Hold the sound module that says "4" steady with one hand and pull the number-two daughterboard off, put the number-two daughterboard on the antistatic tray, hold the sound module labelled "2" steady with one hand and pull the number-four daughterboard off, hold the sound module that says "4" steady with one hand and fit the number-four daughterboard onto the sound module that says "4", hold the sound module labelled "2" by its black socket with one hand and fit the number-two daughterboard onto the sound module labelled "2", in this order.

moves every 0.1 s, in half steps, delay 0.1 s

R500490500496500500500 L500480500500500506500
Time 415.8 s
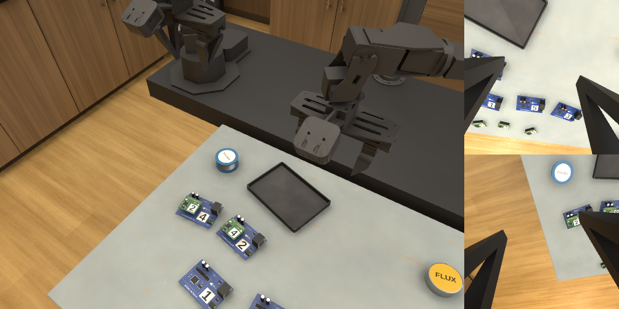C548 R472594389500600501582501443066 L532614340502600500581498442066

R498506486494500500500 L483494507502510510500
R496534465492498501496 L459516517504524520492
R493566440488496503500 L433540527505542533500
R489596420484496504497 L413564535505554543494
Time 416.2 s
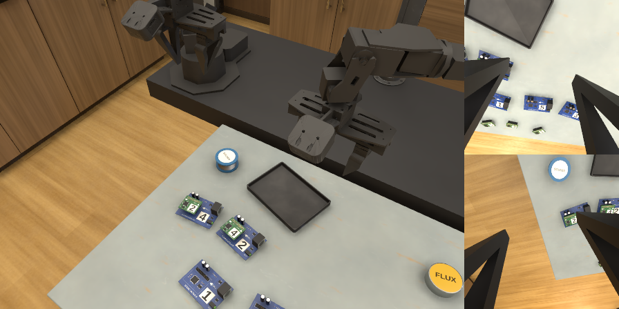C548 R472599385500600498582499443062 L528616342494600501575505434058

R487614410480494504500 L400570541502562553500
R485630405476494503500 L393570545498566559494
R485634411476492503500 L397564544491564564500
R487634419476492503493 L405554543488560565494
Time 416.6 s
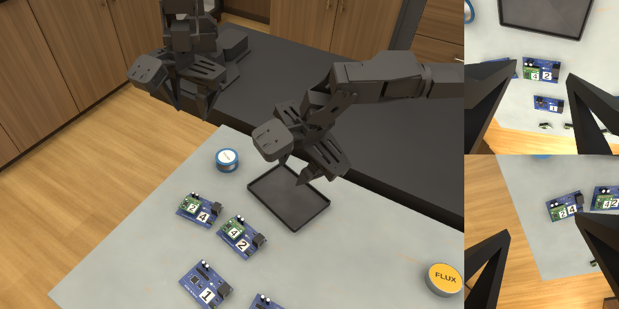C548 R471619371498599488584495447059 L512629348468594508541521411046

R487630430476492505500 L414544539483556565500
R486628439476492505500 L422536536477554565496
R486616450480494504500 L431532532476548564500
R487598462484494502500 L441526530478542557500
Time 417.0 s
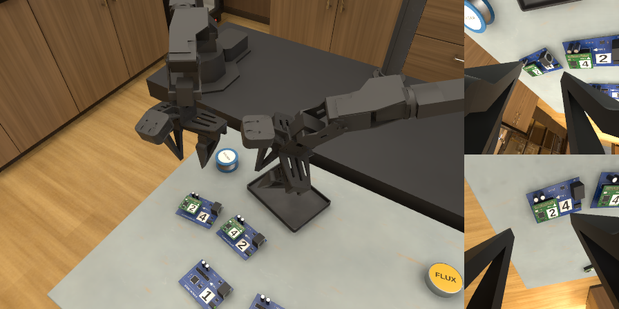C548 R469640361497597476587491451052 L499638353440579513503518402036

R489570474488496503500 L447516528484536550500
R493542483 L446504522489532543500
R495520489 L449500512494526537500
L451500502496518532500
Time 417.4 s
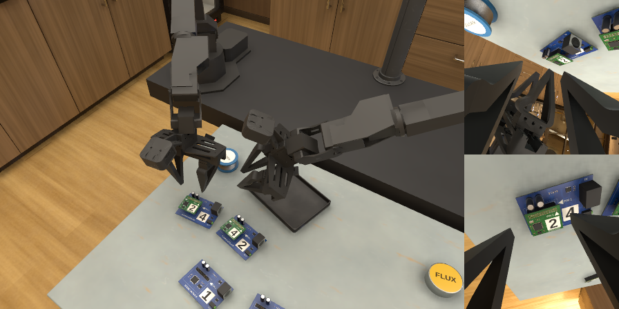C548 R468650358496596473588490453052 L492643358427565521477505403036

L459490495498510527500
R498496496 L469482493
hold
hold
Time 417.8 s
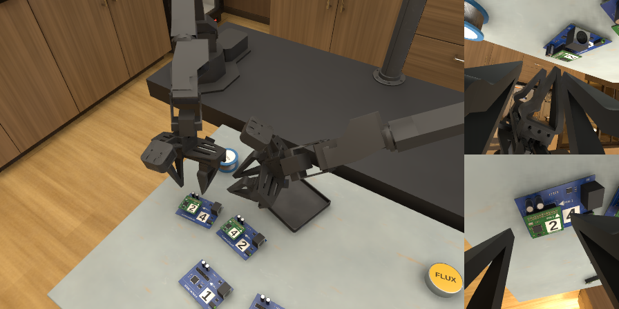C548 R468651358496596472588490453052 L488645357423559524472501404036

hold
R499498487496502500500
R498502479
R498512473
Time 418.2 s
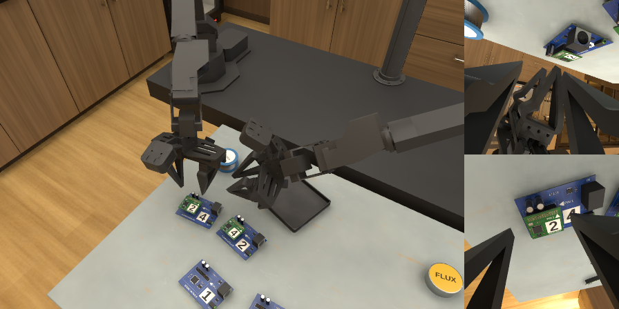C548 R468652358496596473587490453052 L488645358423559524472502404036

R496518469
R495520472
R497518476
R496506480
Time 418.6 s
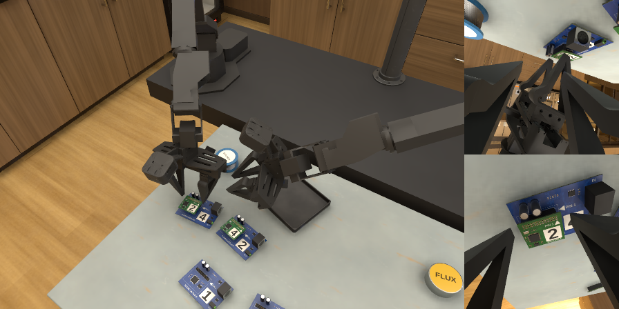C548 R468657355496596473587490452052 L488645358423559524472502404036

R497496482
hold
hold
R497486486494502500476
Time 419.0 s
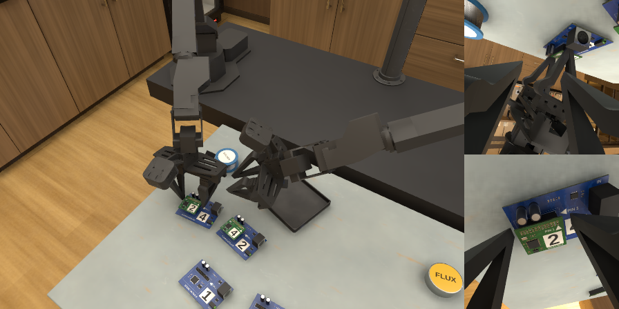C548 R468658355496596473587490452052 L488645358423559524472502404036

hold
hold
R499486487496500500500
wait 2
R498468496496496500500
R499452507494490500500 L487474499
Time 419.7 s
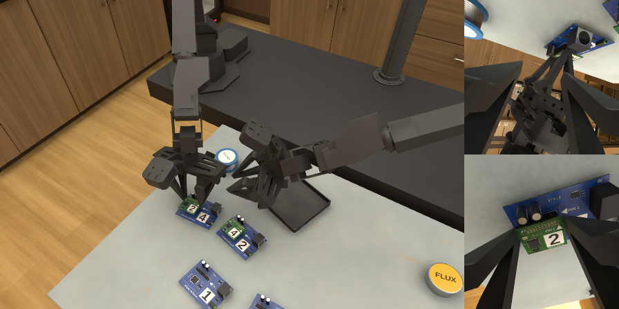C548 R468658355496596472587490452038 L488645358423559524472502404036

R495446519491478499500 L479482506502498506500
R494452528489470500500 L468490513503500503500
R492480529493472499500 L460498518503500503500
R493508525496480500500 L460502518
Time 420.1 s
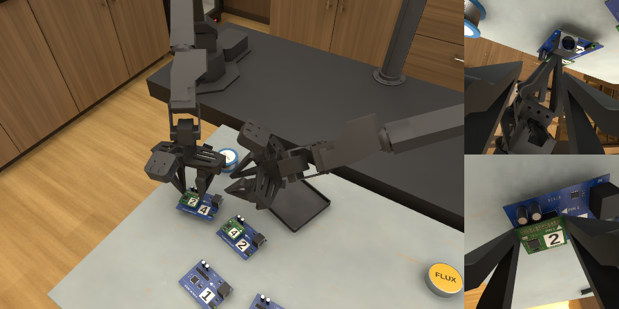C548 R467655359500596472593490464038 L486646358423559524473503404036

R496512512497490499500 L467498515
R499506503 L475492508
R501504502497500499500
R500506504500500500500
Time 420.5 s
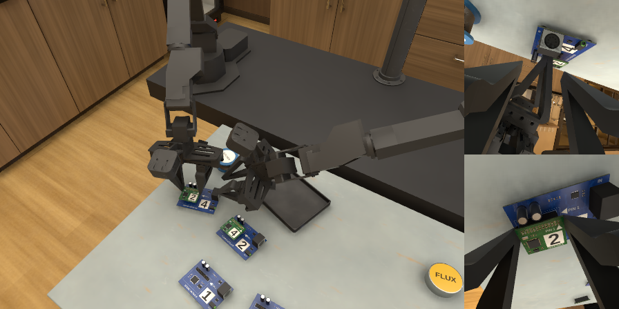C548 R467658362502596472595490471038 L482650360423559524473504404036

R500506506 L490474502
R500506506503500501500
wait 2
L483482505
L473492509
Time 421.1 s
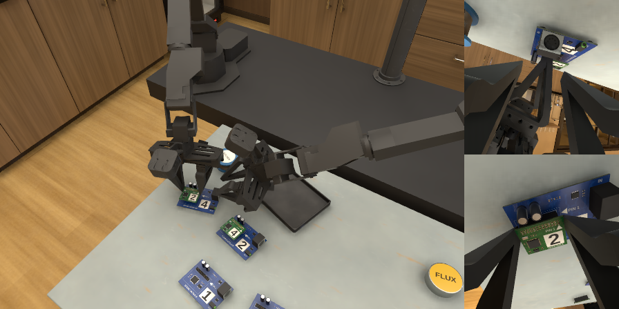C548 R467658362502596472595490471038 L481650360423559524472503404036

L465504510500502506500
L460510512500504504496
L461508511
L467502509500502504491
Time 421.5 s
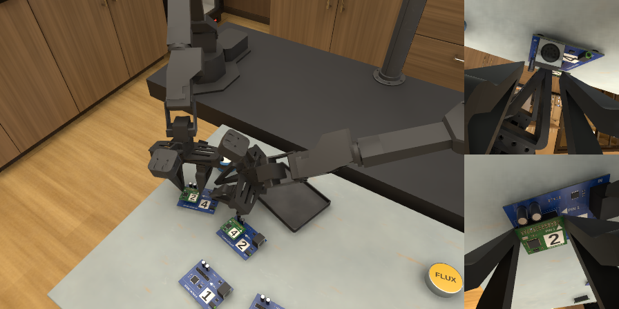C548 R467658362502596472595490471038 L477656361423559525472504404032

L476490505
L484484504
L497496503499502503500
L507522501497502497500
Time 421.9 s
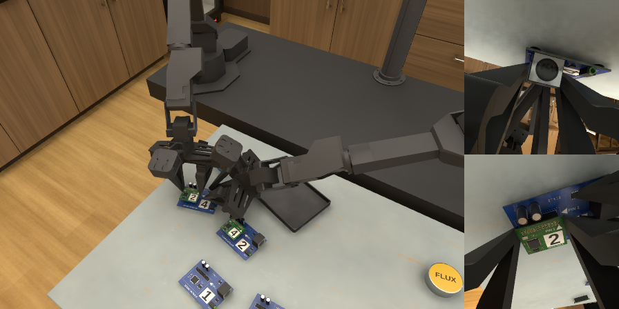C548 R467658362502596472595490471038 L475658361424560525471503404024

L522562502497502488500
L538602502495504478485
L540612503497504476500
L542612502
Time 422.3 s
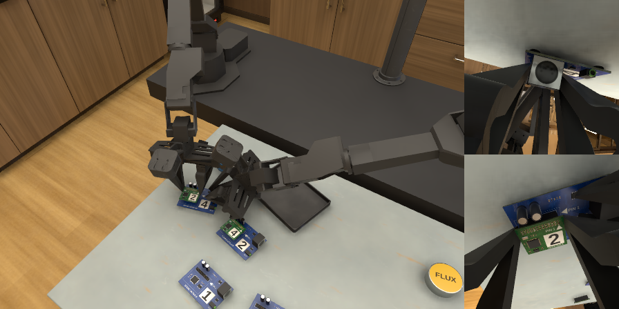C548 R467658362501596472595490471038 L475658361423559525471502404019

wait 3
R488474492492502497500
R476448479483504496500
R471436475480504493500
R466430470478506494500
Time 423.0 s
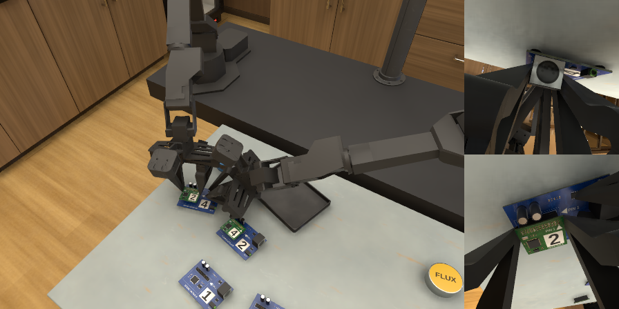C548 R467658362503596471595488471038 L475658361423559525471502404018

R469430472481506501500
R472432475485506510500 L541614501
R475436476488506518500
R476438477490504519500
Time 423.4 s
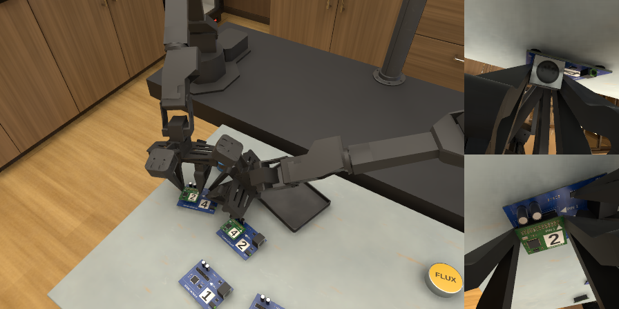C548 R467658362503596471595488470038 L475658361423559525470502404018

R474436474487504510500
R471434471480504498500
R470434469477502490500
R470432469476504488500
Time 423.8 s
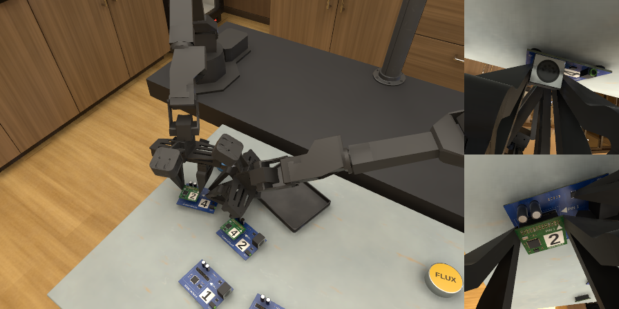C548 R467657362500596473595492470038 L475658361423559525471502404018

R469432472477506492500
hold
R469434472
hold
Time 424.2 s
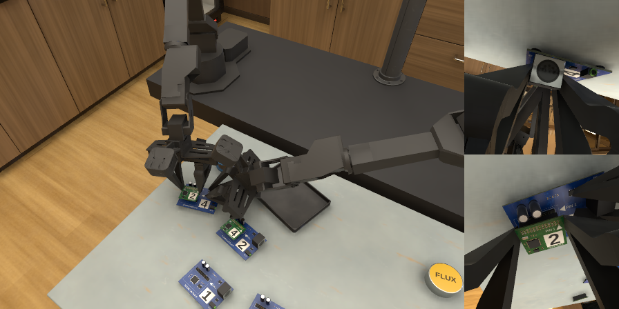C548 R467656361505595470595486471038 L475658361423559525472503404018

R478452477
R500464485491500506500
R508466488496498510500
R511462489495498509500
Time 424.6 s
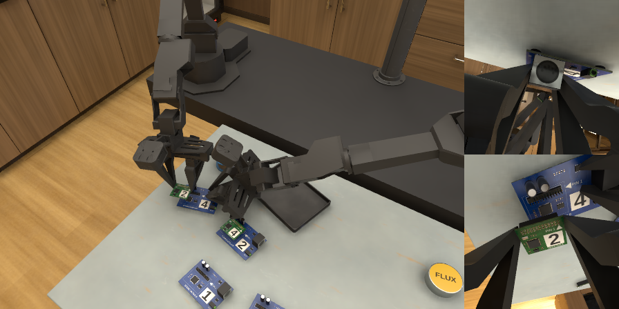C548 R463653360503594467594486468038 L475658361423559525471503404018

R508460488493496505500
R504460488491498499500
R498462486
R498464486491500499500
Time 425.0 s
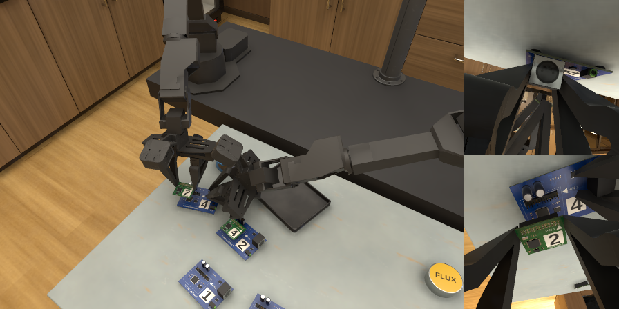C548 R464652361501595469595489470038 L475658361423559525471502404018

hold
hold
L538596502495504478511
L533578502497504482500
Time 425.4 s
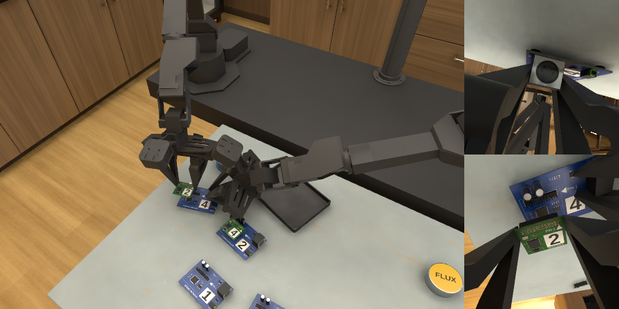C548 R464652361502595469595488470038 L475658361423559524472503404029

L526558507497504486500
L516530507499504492500
L503480507500502500500
L492430507502500510503
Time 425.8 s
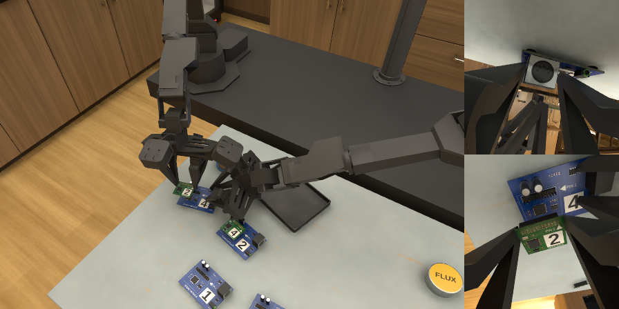C548 R464652361502595469595488470038 L476658361424560525471503404029

L497406503503500512500
R500464485 L506390500501502513504
R513448484493500499500 L527372481500506511500
R533432485495500498500 L547374455499510507500
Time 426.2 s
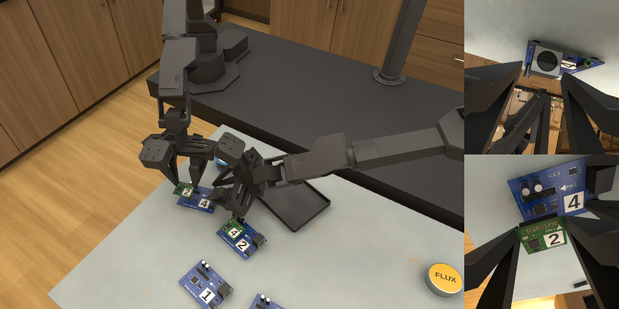C548 R464652361502595469594488469038 L478653361424560526470502405036

R569430483502498495500 L566396419497522499500
R604440479511496491500 L577422387498532494500
R638456478518494491500 L585440368501544497500
R658474479522494491500 L589446363504550505500
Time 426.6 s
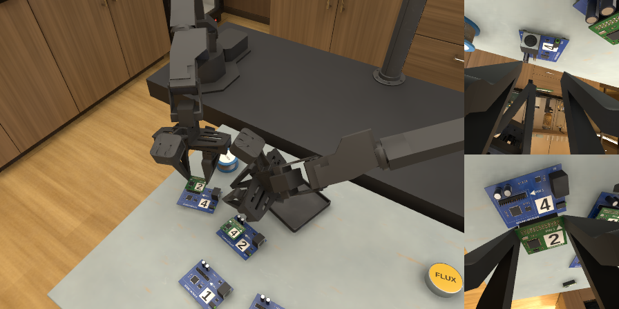C548 R477645359505597476594487469038 L490647347433565536453501412036

R666484489525494492500 L585438379510552515500
R665486496523492493500 L575434403513546521500
R658492507524494495500 L553446440512534519500
R646502514520494496500 L529464471510520513500
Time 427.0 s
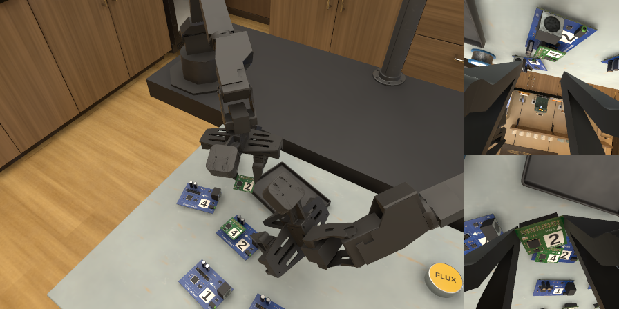C548 R503645359509599491595488470038 L503646329442560556431501427036

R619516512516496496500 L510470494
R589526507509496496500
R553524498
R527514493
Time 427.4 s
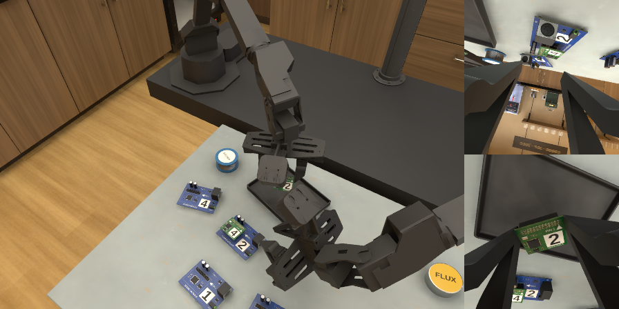C548 R519650362510599500595490471038 L505645328443557559429502430036

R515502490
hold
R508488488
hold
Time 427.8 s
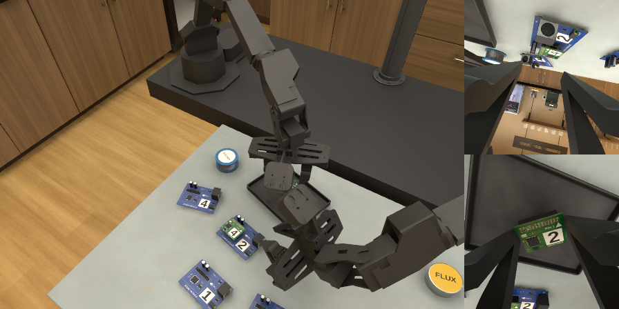C548 R520652362510599501595490471038 L505645328443557559429502430036

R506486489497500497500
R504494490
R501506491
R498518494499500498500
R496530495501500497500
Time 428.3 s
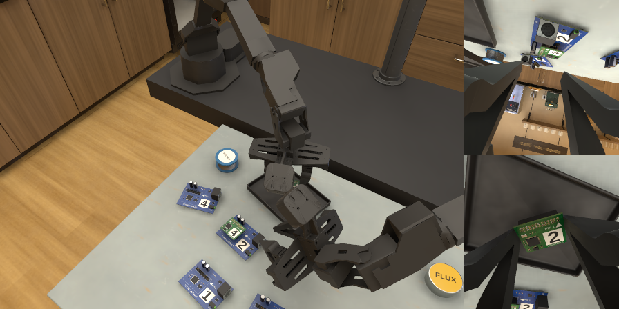C548 R520653361511599500595490471038 L505645328443557559429502430036

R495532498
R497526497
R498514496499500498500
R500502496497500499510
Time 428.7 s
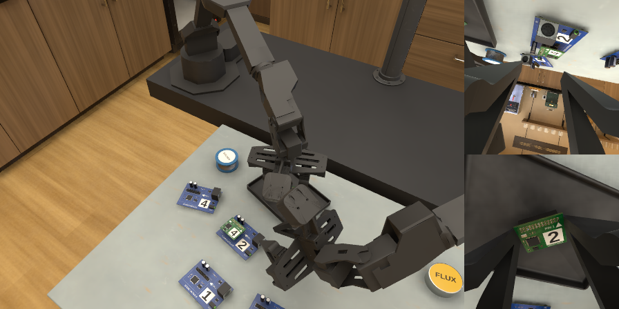C548 R519659361511599502595490471038 L505645328443557559429502430036

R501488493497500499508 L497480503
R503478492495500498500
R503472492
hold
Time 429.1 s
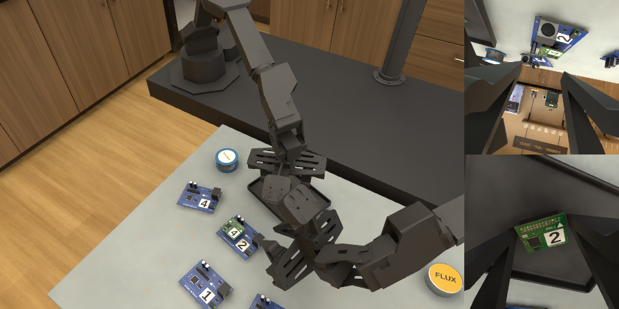C548 R519659361511599502595490471046 L505645328443557559428502430036

hold
R504472490
hold
R504472490
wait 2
R503446486492500497500 L487490510500500504500
R500422483490502497500 L476498516498500505500
R488400475487508499500 L473504519
R475388465481516501500 L475500519
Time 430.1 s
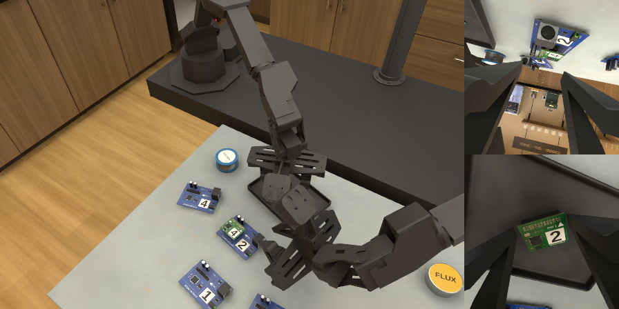C548 R519655361510599502595491470046 L504647329443557559428501430036

R450398445474532506500
R423418428470546510500
R397450410466558516500 L488480498500500506500
R381476404464562519500
